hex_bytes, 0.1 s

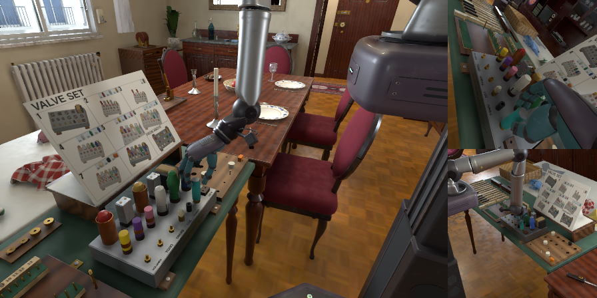R -67 420 569, -16 98 -7, -91 -18 -36, 29, tips 15 25 125, 23 68 126, 6 69 126, -10 41 65, -22 40 59. Base. Camera 558, 1 49 87, 100 -2 0

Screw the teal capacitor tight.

7FF8087F87E68605F4B4280080080080080080080080080080080080080C7F280F800800800
